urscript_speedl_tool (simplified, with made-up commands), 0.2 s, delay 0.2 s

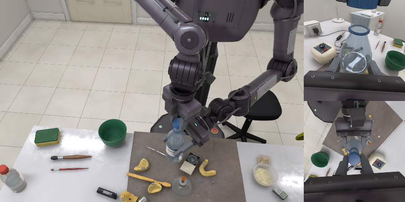R 79 601 448, 0 100 0, 57 0 -82, 30. L 65 724 441, -81 34 -48, -51 0 86, 57. Camera 913, 0 75 66, 100 0 0

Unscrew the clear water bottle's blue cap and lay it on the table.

right: speedl(in_tool([-0.191, 0.064, -0.046, 0.00, 0.01, 1.02]), a=5)
right: rq_move(201)
left: speedl(in_tool([0.011, 0.023, 0.032, -0.04, -0.03, 0.26]), a=5)
left: rq_move(134)
